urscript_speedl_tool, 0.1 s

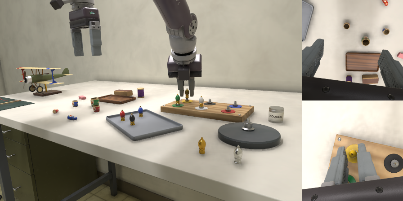R 107 135 733, 12 86 49, 97 0 -23, 20. L -197 -1 738, 0 100 0, -71 0 71, 94. Camera 188, -1 21 98, 100 4 0

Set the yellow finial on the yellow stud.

speedl(in_tool([0.000, -0.003, -0.005, -0.06, -0.06, -1.66]), a=5) # right
rq_move(188) # right
speedl(in_tool([0.000, 0.000, 0.000, 0.00, 0.00, 0.00]), a=5) # left
rq_move(0) # left
